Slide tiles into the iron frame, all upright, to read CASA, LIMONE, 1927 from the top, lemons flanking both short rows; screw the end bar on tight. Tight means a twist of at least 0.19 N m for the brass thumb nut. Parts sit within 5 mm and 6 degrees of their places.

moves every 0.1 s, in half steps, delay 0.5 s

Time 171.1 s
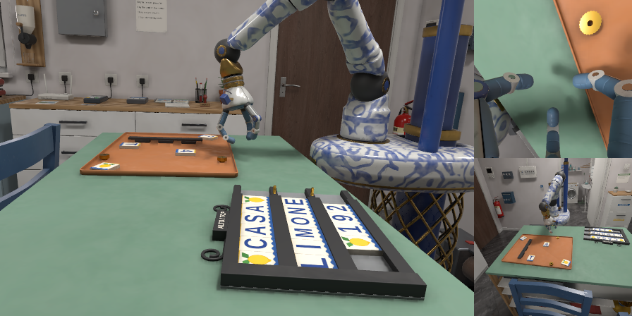C514 R506552513524596483446528580057t500464638i532518638m468518639e557447500

R456504605524582486500
R456504607524584486500
R456508603522580488500
R465522583518564490500
R475532558514546494500
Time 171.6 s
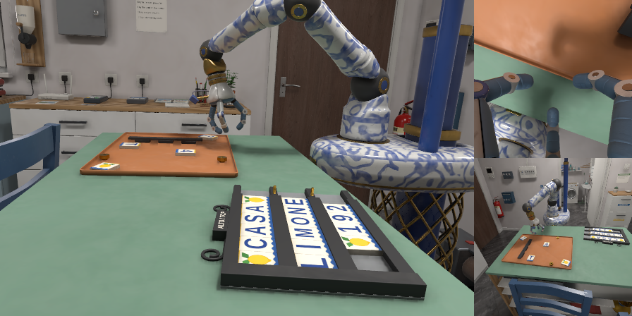C514 R494552543525596484524510597057t500464638i532518638m468518639e540460506

R487522530508524498500
hold
R500500500
hold
R498502500
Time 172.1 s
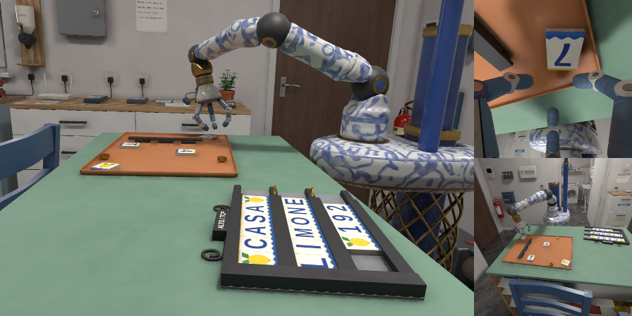C514 R483555569526595485580487558057t500464638i532518638m468518639e525477522

R496514500
R496528500e492522498
R498532500
R498524500t500501498i498499497m502499497
R500516500t500505494i496498494m504498494
R502512500i497497496
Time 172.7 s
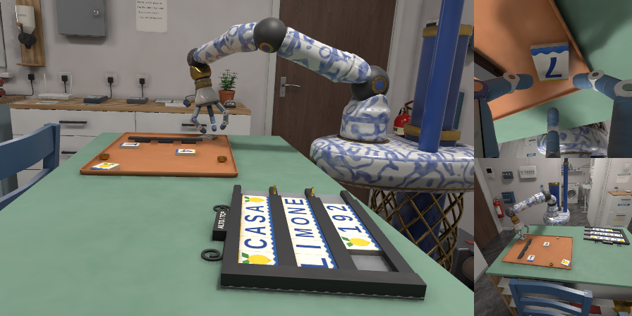C514 R482557571525596486584486552057t500464638i532518638m468518639e523480525

R502510498i498497498m504498496
R502510498t500499503i500498500m501500500
Rt500500504i497496499m503498500
Rt500502503i497496499m503498500
R502498498t500504500i496495499m504497497
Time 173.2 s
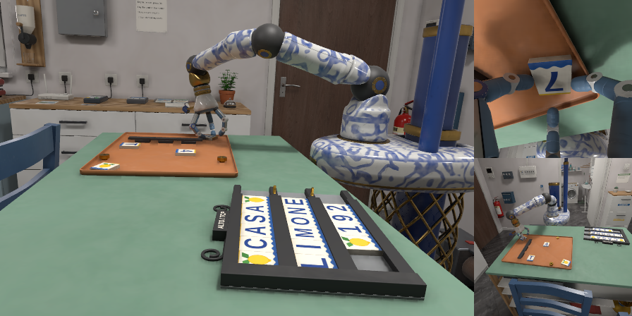C514 R481563571525596486584485552052t500465636i527517634m470517636e522484525

R504486494498498500500t500505496i495494499m504497497
R512464476496486504500t500506496
R521448452492468510500
R533458423490448514500
R544478403490434518500e562428415
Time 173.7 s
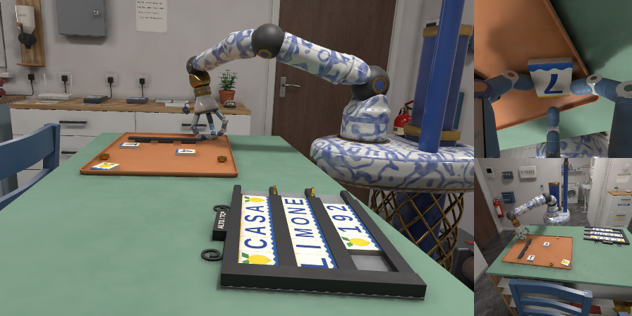C514 R481564571525596487584485552047t500466636i526518632m474515633e522484524

R548492391490428520500e571430417
R548498391492424520500e579432429
R548500393494424518500
R548502389494424518500
R548502391496424518500
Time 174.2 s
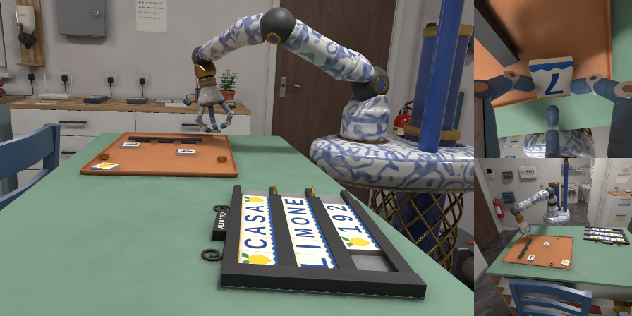C514 R486555561521597487570494571044t500467634i526518633m478512630e529472515

R548502395498426516500
R548500393500426516500e584460482
R548500391502424516500t500504498i495492497
R548500393504426514500
R548500393504424514500
